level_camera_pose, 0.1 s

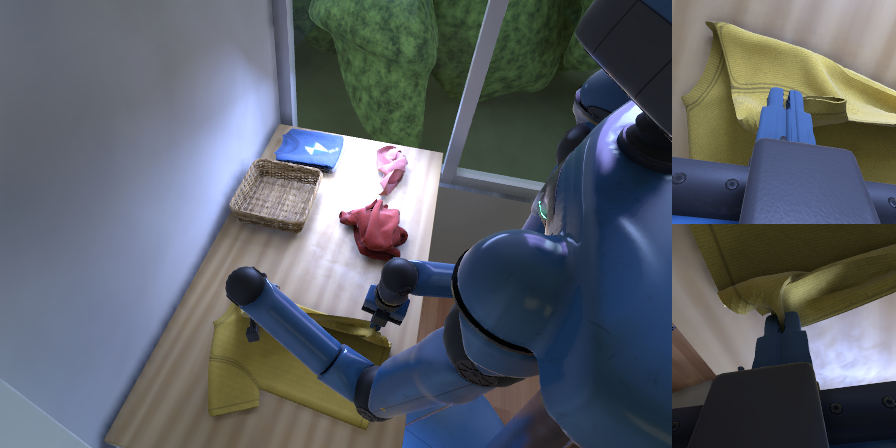R 128 980 545, -11 99 7, -93 -12 35, 4. L -150 929 576, 1 90 44, 99 5 -11, 4. Base. Camera 1036, 2 75 66, 100 -3 0
R532745386489599507407488535004 L463732394501590544599505489004 B500500500

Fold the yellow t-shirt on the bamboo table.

R532747385493599508407490536002 L461737390502589545600500495001
